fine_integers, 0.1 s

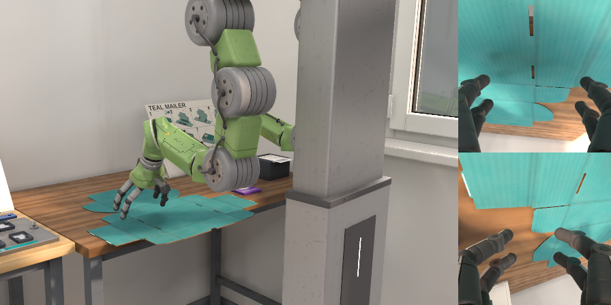R 497 -201 865, 42 33 -84, -9 94 33, 53, tips 18 -35 147, 18 34 146, -18 34 146, -18 -34 146. L 446 128 856, 45 -10 -89, 9 99 -7, 116, tips 19 66 147, 18 -66 147, -18 -66 147, -18 66 147. Base. Camera -719 1044 1324, 66 -73 -21, -74 -67 2
49707,-20147,86517,-262,26548,4747,5256,1806,-3487,14702,1842,3368,14641,-1842,3369,14641,-1842,-3371,14642,44597,12761,85635,904,26702,-1260,11625,1889,6643,14663,1842,-6582,14653,-1842,-6583,14652,-1842,6584,14652,0,0,0

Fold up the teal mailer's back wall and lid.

50574,-20341,87196,-852,25769,7661,5252,1774,-3455,14709,1842,3394,14645,-1842,3394,14645,-1842,-3398,14646,39430,8530,85224,784,26413,-763,11599,1895,6637,14672,1842,-6616,14644,-1842,-6616,14644,-1842,6615,14644,0,21,3
